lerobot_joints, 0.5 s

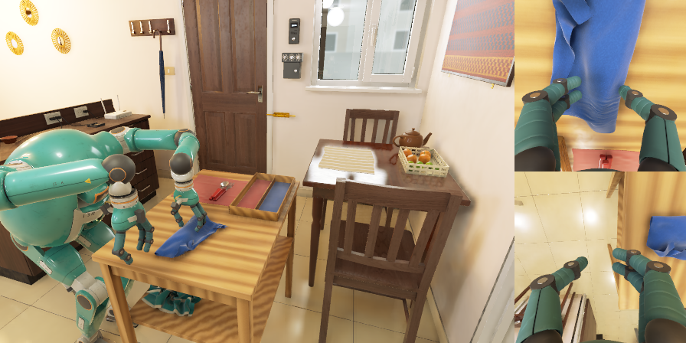R joints 131 77 -86 87 106 -94 -50, 576 -281 879, -1 0 -100, 1 100 0, 35, tips 0 -27 146, 12 25 146, -12 25 146. L joints 124 35 -76 75 -87 91 -113, 572 -17 794, 1 1 -100, -100 1 -1, 54, tips 0 36 146, 12 -35 147, -12 -35 147. Torso joints 294. Base. Camera 1064 -749 1356, -28 88 -39, 95 30 -1
{"right_j1.pos": 131.1, "right_j2.pos": 76.7, "right_j3.pos": -85.7, "right_j4.pos": 87.3, "right_j5.pos": 105.7, "right_j6.pos": -93.7, "right_j7.pos": -50.2, "right_grip.pos": 28, "right_thumb_x.pos": 0.0, "right_thumb_y.pos": -26.9, "right_thumb_z.pos": 145.5, "right_index_x.pos": 11.5, "right_index_y.pos": 25.5, "right_index_z.pos": 146.4, "right_middle_x.pos": -11.5, "right_middle_y.pos": 25.2, "right_middle_z.pos": 146.4, "left_j1.pos": 124.3, "left_j2.pos": 34.6, "left_j3.pos": -76.4, "left_j4.pos": 74.6, "left_j5.pos": -86.7, "left_j6.pos": 91.1, "left_j7.pos": -113.1, "left_grip.pos": 43, "left_thumb_x.pos": 0.0, "left_thumb_y.pos": 35.8, "left_thumb_z.pos": 145.7, "left_index_x.pos": 11.5, "left_index_y.pos": -34.8, "left_index_z.pos": 146.6, "left_middle_x.pos": -11.5, "left_middle_y.pos": -35.1, "left_middle_z.pos": 146.6, "t1.pos": 294.1, "forward.pos": 0.0, "left.pos": 0.0, "turn_left.pos": 0.0}

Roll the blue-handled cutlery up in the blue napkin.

{"right_j1.pos": 131.1, "right_j2.pos": 76.7, "right_j3.pos": -85.7, "right_j4.pos": 87.3, "right_j5.pos": 105.7, "right_j6.pos": -93.7, "right_j7.pos": -50.2, "right_grip.pos": 28, "right_thumb_x.pos": 0.0, "right_thumb_y.pos": -27.2, "right_thumb_z.pos": 145.7, "right_index_x.pos": 11.5, "right_index_y.pos": 26.1, "right_index_z.pos": 146.6, "right_middle_x.pos": -11.5, "right_middle_y.pos": 25.8, "right_middle_z.pos": 146.9, "left_j1.pos": 124.0, "left_j2.pos": 35.3, "left_j3.pos": -75.9, "left_j4.pos": 76.9, "left_j5.pos": -86.3, "left_j6.pos": 90.9, "left_j7.pos": -111.5, "left_grip.pos": 43, "left_thumb_x.pos": 0.0, "left_thumb_y.pos": 35.8, "left_thumb_z.pos": 145.8, "left_index_x.pos": 11.5, "left_index_y.pos": -34.6, "left_index_z.pos": 146.7, "left_middle_x.pos": -11.5, "left_middle_y.pos": -35.2, "left_middle_z.pos": 147.0, "t1.pos": 294.1, "forward.pos": 0.0, "left.pos": 0.0, "turn_left.pos": 0.0}
